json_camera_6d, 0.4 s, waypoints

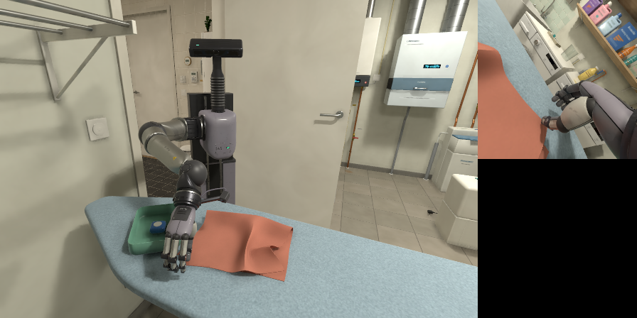R -118 220 492, -4 100 8, -10 8 -99, 31, tips 13 17 105, 18 61 105, 3 62 105, -11 62 102. Camera 1279, 1 -94 -33
{"arm": {"position": [-0.118, 0.220, 0.492], "rotation": [0.995, 0.043, -0.094, -0.097, 0.077, -0.992], "gripper": 0.031, "thumb": [0.013, 0.017, 0.105], "index": [0.018, 0.061, 0.105], "middle": [0.003, 0.062, 0.105], "ring": [-0.011, 0.062, 0.102]}}

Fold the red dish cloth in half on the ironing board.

{"arm": {"position": [-0.116, 0.227, 0.496], "rotation": [0.995, 0.043, -0.094, -0.097, 0.078, -0.992], "gripper": 0.032, "thumb": [0.013, 0.017, 0.104], "index": [0.018, 0.061, 0.105], "middle": [0.003, 0.062, 0.105], "ring": [-0.011, 0.062, 0.102]}}
